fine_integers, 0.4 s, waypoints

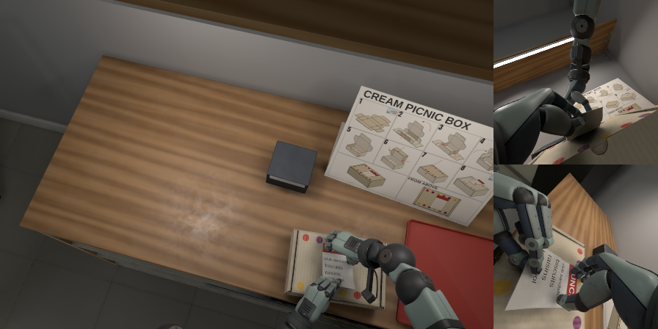R 605 -42 957, -4 -8 -100, 41 91 -9, 42, tips 13 12 105, 18 67 106, 4 67 105, -11 68 102. L 534 -44 972, 74 -53 -41, -52 -8 -85, 0, tips 14 -35 103, 14 -42 105, 5 -38 53, -9 -36 47. Base. Camera 395 145 1952, 36 9 -93, 25 -97 0
60470,-4193,95723,-6583,-30496,1325,4203,1257,1193,10456,1755,6653,10556,372,6659,10514,-1072,6750,10232,53376,-4356,97166,-14825,18909,-14982,0,1384,-3521,10318,1417,-4225,10464,539,-3767,5301,-860,-3626,4654,0,0,0

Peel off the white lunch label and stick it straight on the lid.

60402,-4108,94550,-6568,-30506,1299,4233,1268,1163,10459,1753,6672,10558,369,6713,10526,-1075,6776,10229,53342,-4405,97192,-14822,18913,-14984,6,1347,-3449,10329,1411,-4340,10472,538,-3715,5363,-856,-3590,4725,-8,0,0
